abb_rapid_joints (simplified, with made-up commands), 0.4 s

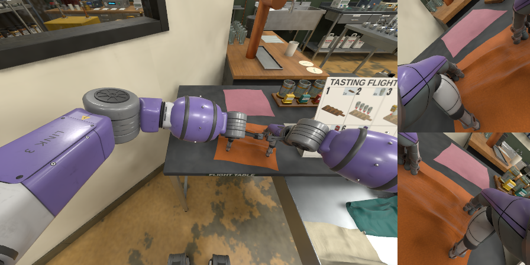R joints 62 67 -59 116 31 -63 67, 484 -290 864, 2 0 -100, 99 -17 2, 85, tips 14 -3 125, 21 98 126, 4 96 125, -13 96 121. L joints 101 2 -104 85 39 -69 89, 515 -132 864, 2 -1 -100, -99 17 -2, 94, tips 15 9 123, 21 -99 125, 4 -101 125, -13 -100 122. Torso joints 449. Base. Head 0 50. Camera 155 0 1330, 64 0 -76, 0 -100 0
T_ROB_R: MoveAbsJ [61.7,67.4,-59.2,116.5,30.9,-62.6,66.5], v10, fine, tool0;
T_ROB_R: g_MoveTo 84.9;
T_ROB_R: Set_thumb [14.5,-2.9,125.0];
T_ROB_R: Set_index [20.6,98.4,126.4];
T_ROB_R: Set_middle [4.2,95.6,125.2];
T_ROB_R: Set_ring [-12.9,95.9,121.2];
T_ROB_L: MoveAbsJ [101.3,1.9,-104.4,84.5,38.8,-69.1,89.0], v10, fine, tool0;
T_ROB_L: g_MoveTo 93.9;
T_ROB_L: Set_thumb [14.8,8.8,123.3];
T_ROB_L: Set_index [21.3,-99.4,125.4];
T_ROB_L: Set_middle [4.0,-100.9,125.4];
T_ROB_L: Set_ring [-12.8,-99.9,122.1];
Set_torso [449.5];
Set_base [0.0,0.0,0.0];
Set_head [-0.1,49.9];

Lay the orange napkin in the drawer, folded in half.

T_ROB_R: MoveAbsJ [61.7,67.3,-59.2,116.0,30.6,-62.3,66.5], v10, fine, tool0;
T_ROB_R: g_MoveTo 79.4;
T_ROB_R: Set_thumb [15.5,1.0,125.0];
T_ROB_R: Set_index [21.1,99.0,126.3];
T_ROB_R: Set_middle [4.2,93.6,125.2];
T_ROB_R: Set_ring [-12.9,93.9,121.2];
T_ROB_L: MoveAbsJ [101.3,1.8,-104.3,83.9,38.9,-68.7,88.7], v10, fine, tool0;
T_ROB_L: g_MoveTo 89.9;
T_ROB_L: Set_thumb [14.8,5.8,124.3];
T_ROB_L: Set_index [20.7,-99.9,124.8];
T_ROB_L: Set_middle [4.0,-98.1,125.2];
T_ROB_L: Set_ring [-12.8,-100.1,122.0];
Set_base [0.1,0.0,0.0];
